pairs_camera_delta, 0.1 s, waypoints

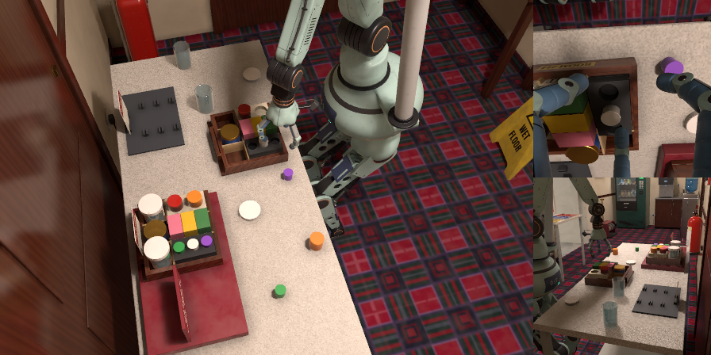R 43 -125 1464, -2 56 83, -32 78 -54, 79, tips 0 -47 146, 41 24 147, -41 23 146. Base. Camera 1260, 0 -55 -83

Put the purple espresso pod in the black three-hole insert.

position x=+9 y=+25 z=-13 rotation rx=+0.3 ry=-13.2 rz=-20.6 grip=-1 thumb thumb_x=+0 thumb_y=+0 thumb_z=+0 index index_x=+0 index_y=+0 index_z=+0 middle middle_x=+0 middle_y=+0 middle_z=+0 | base forward=-1 left=+0 turn_left=+0.0
